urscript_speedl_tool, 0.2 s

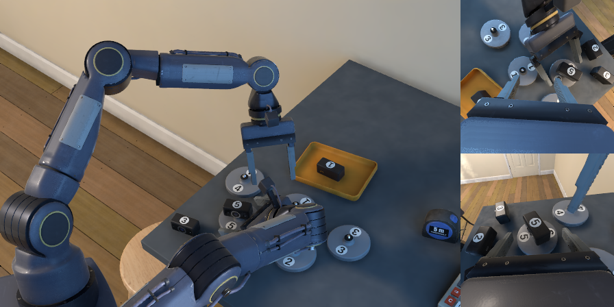R -110 1271 1082, -62 52 59, 69 0 73, 104. L -37 1204 1133, 4 87 -50, -100 -1 -9, 72. Camera 2162, -8 70 71, 99 11 0

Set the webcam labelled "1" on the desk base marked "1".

speedl(in_tool([0.100, 0.014, -0.074, -0.04, 0.00, 0.03]), a=5) # right
rq_move(15) # right
speedl(in_tool([-0.066, -0.151, -0.016, 0.36, -0.01, -0.63]), a=5) # left
rq_move(87) # left
